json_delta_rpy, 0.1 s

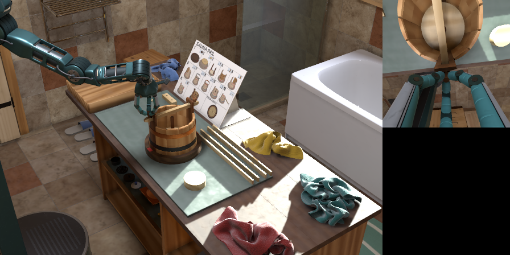R 502 -375 1080, 1 0 -100, -62 -79 -1, 9, tips 0 -12 151, 11 6 151, -12 7 151. Base. Camera -310 -1923 2184, 46 69 -56, 83 -56 -1

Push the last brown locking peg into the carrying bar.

{"arm": {"position": {"x": 0.0, "y": -0.1, "z": -0.8}, "grip": 0.00}}
